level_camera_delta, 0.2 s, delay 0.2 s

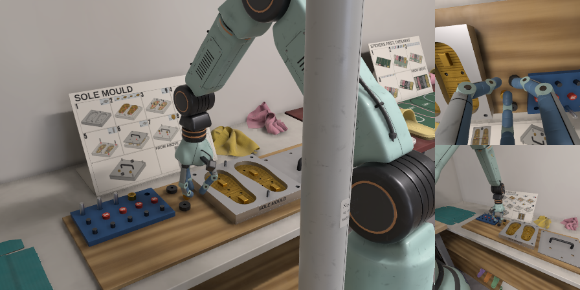R -43 575 911, 0 100 1, -100 0 1, 21, tips 0 -20 146, 15 9 146, -15 9 146. Base. Camera 657, 1 44 90, 100 -3 0

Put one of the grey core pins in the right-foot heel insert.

R425513484499545502490t500502501i501500501m498501501 B500500500
